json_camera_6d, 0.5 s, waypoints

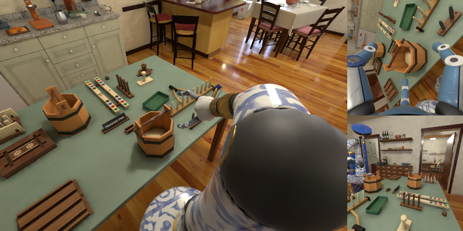R 58 -22 655, -52 2 85, 41 88 23, 127, tips 0 -72 147, 62 35 147, -62 36 147. Base. Camera 730, 0 -69 -72
{"arm": {"position": [0.058, -0.022, 0.655], "rotation": [0.749, -0.468, 0.468, 0.411, 0.883, 0.226], "gripper": 0.127, "thumb": [0.000, -0.072, 0.147], "index": [0.062, 0.035, 0.147], "middle": [-0.062, 0.036, 0.147]}, "base": [0.000, 0.000, 0.000]}

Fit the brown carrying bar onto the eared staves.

{"arm": {"position": [0.057, -0.018, 0.649], "rotation": [0.742, -0.471, 0.477, 0.414, 0.881, 0.227], "gripper": 0.142, "thumb": [0.000, -0.105, 0.130], "index": [0.093, 0.054, 0.131], "middle": [-0.093, 0.054, 0.131]}, "base": [0.000, 0.000, 0.000]}
